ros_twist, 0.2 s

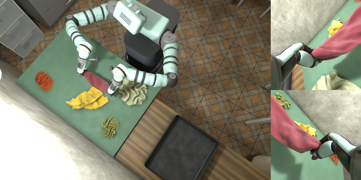R 656 -116 132, 0 0 -100, 100 0 0, 0, tips 13 33 104, 14 46 105, 3 43 105. L 655 112 131, 1 0 -100, -100 0 -1, 0, tips 16 -36 103, 19 -47 106, 5 -40 103. Base. Camera 788 394 1245, -20 -15 -97, -57 82 -1

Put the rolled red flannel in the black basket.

right_twist: {linear: {x: 0.000, y: 0.000, z: 0.000}, angular: {x: 0.00, y: 0.00, z: 0.00}}
right_gripper: {position: 0.000}
right_thumb: {thumb_x: 0.000, thumb_y: 0.000, thumb_z: 0.000}
right_index: {index_x: 0.000, index_y: 0.000, index_z: 0.000}
right_middle: {middle_x: 0.000, middle_y: 0.000, middle_z: 0.000}
left_twist: {linear: {x: 0.000, y: 0.000, z: 0.000}, angular: {x: 0.00, y: 0.00, z: 0.00}}
left_gripper: {position: 0.000}
left_thumb: {thumb_x: 0.000, thumb_y: 0.000, thumb_z: 0.000}
left_index: {index_x: 0.000, index_y: 0.000, index_z: 0.000}
left_middle: {middle_x: 0.000, middle_y: 0.000, middle_z: 0.000}
cmd_vel: {linear: {x: 0.000, y: 0.022}, angular: {z: 0.00}}
